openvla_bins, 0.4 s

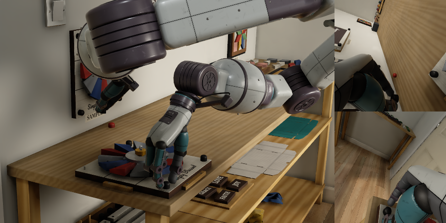R -3 157 1272, -4 97 24, -69 15 -71, 11, tips 21 36 153, 23 80 155, 9 54 91. L -181 -17 1547, -53 69 50, -46 26 -85, 1, tips 21 -43 153, 24 -74 155, 9 -54 86. Base. Camera 531, 2 -96 -27

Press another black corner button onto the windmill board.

128 123 126 126 128 128 23 128 128 128 128 128 128 128 128 129 128 128 128 128 128 128 0 128 128 128 128 128 128 128 128 128 128 128 128
